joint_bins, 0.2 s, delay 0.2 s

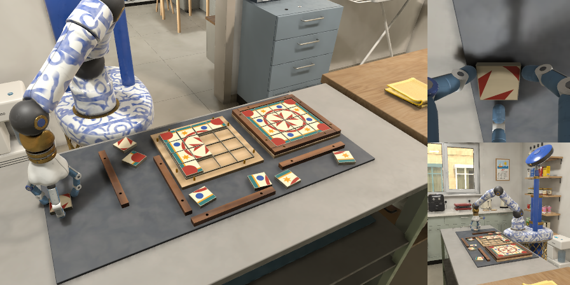R joints -18 41 -56 106 41 55 -113, 471 -181 27, 0 -1 -100, 55 83 -1, 63, tips 0 -39 147, 35 20 146, -34 20 147. Torso joints 520. Base. Camera 1181 -119 680, -70 37 -61, 46 89 1

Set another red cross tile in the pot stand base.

128 128 128 128 128 128 128 68 128 119 128 135 132 128 134 124 127 128 128 128 128
